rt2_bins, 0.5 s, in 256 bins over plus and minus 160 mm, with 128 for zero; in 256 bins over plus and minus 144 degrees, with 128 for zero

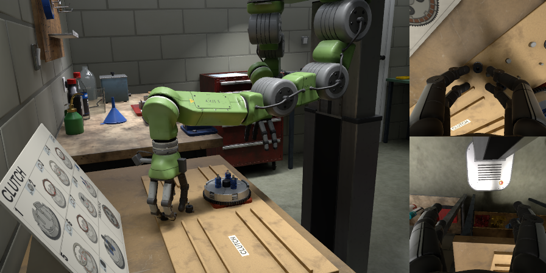R 150 -121 56, 0 0 -100, 0 100 0, 126, tips 18 -74 147, 18 74 147, -18 74 147, -18 -74 147. L 615 234 39, 0 0 -100, -71 -71 0, 29, tips 18 23 147, 18 -22 147, -18 -22 147, -18 23 146. Base. Camera 819 993 430, -36 -90 -26, -92 38 -4

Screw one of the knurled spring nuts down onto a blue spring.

0 128 128 128 128 128 128 0 128 128 128 128 128 128 128 128 128 128 128 128 129 129 120 128 128 128 197 128 127 128 128 129 128 128 130 128 128 127 128 128 128 128
